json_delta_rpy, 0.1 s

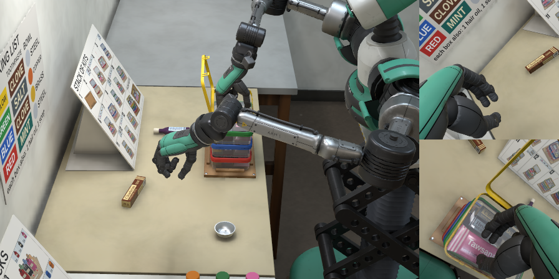R 433 6 168, -39 1 -92, 92 -1 -39, 25, tips 15 28 124, 24 68 126, 6 67 125, -10 40 66, -21 39 59. L 593 349 205, 9 -4 -100, -95 31 -10, 15, tips 15 -31 124, 24 -62 125, 6 -62 125, -10 -40 66, -22 -39 60. Base. Camera 525 1581 1075, -1 -84 -54, -100 0 1

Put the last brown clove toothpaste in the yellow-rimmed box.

{"right": {"position": {"x": -0.9, "y": -0.2, "z": 1.3}, "grip": 0.27}, "left": {"position": {"x": 1.2, "y": -1.9, "z": -1.4}, "grip": 0.18, "thumb": {"thumb_x": -0.1, "thumb_y": 1.1, "thumb_z": 0.0}, "middle": {"middle_x": 0.0, "middle_y": -1.9, "middle_z": 0.0}}}
